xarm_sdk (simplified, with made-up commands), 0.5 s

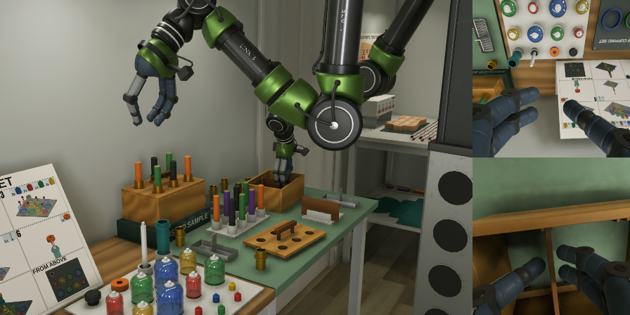R 582 -244 64, -2 9 -100, -28 96 9, 12, tips 0 -15 145, 12 14 147, -12 14 147. L 365 451 396, 27 8 -96, -9 99 5, 24, tips 0 21 146, 12 -20 147, -12 -20 147. Base. Camera -426 991 554, 69 -68 -25, -71 -71 0
right.set_servo_cartesian([582.4, -244.5, 64.3, 174.7, 0.4, -163.9])
right.set_gripper_position(79)
right.move_thumb(0.0, -14.7, 144.8)
right.move_index(11.5, 14.1, 146.6)
right.move_middle(-11.5, 14.3, 146.6)
left.set_servo_cartesian([365.3, 451.0, 396.5, 176.9, 15.7, -175.5])
left.set_gripper_position(165)
left.move_thumb(0.0, 21.1, 145.7)
left.move_index(11.5, -20.4, 146.8)
left.move_middle(-11.5, -20.4, 146.8)
base.move(0.0, 0.0, 0.0)

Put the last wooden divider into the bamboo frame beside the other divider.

right.set_servo_cartesian([542.8, -232.6, 119.1, 175.9, 0.3, -164.9])
right.set_gripper_position(111)
right.move_thumb(0.0, -17.0, 145.1)
right.move_index(11.5, 16.3, 146.6)
right.move_middle(-11.5, 16.5, 146.6)
left.set_servo_cartesian([365.0, 451.0, 396.5, 176.9, 15.7, -175.5])
left.move_thumb(0.0, 21.4, 145.8)
left.move_index(11.5, -20.7, 147.1)
left.move_middle(-11.5, -20.7, 147.1)
base.move(0.0, 0.1, 0.0)
